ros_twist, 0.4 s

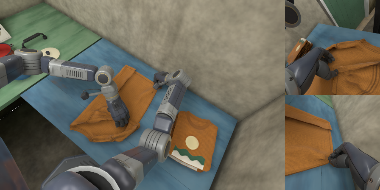R 657 -107 799, 1 1 -100, 54 84 1, 0, tips 15 46 124, 22 51 126, 3 53 126, -13 47 121, -28 49 110. L 365 -40 805, 1 4 -100, 43 90 4, 32, tips 16 -23 124, 21 -71 125, 4 -70 125, -12 -71 121, -27 -73 110. Base. Camera 133 -249 1531, 50 21 -84, 53 -84 11

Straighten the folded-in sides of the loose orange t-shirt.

right_twist: {linear: {x: 0.000, y: 0.000, z: 0.000}, angular: {x: 0.00, y: 0.00, z: 0.00}}
right_gripper: {position: 0.000}
right_thumb: {thumb_x: 0.000, thumb_y: 0.000, thumb_z: 0.000}
right_index: {index_x: 0.000, index_y: 0.000, index_z: 0.000}
right_middle: {middle_x: 0.000, middle_y: 0.000, middle_z: 0.000}
right_ring: {ring_x: 0.000, ring_y: 0.000, ring_z: 0.000}
right_little: {little_x: 0.000, little_y: 0.000, little_z: 0.000}
left_twist: {linear: {x: 0.012, y: -0.066, z: 0.039}, angular: {x: 0.00, y: 0.00, z: 0.11}}
left_gripper: {position: 0.033}
left_thumb: {thumb_x: 0.000, thumb_y: 0.000, thumb_z: 0.000}
left_index: {index_x: 0.000, index_y: 0.000, index_z: 0.000}
left_middle: {middle_x: 0.000, middle_y: 0.000, middle_z: 0.000}
left_ring: {ring_x: 0.000, ring_y: 0.000, ring_z: 0.000}
left_little: {little_x: 0.000, little_y: 0.000, little_z: 0.000}
cmd_vel: {linear: {x: 0.000, y: 0.000}, angular: {z: 0.000}}
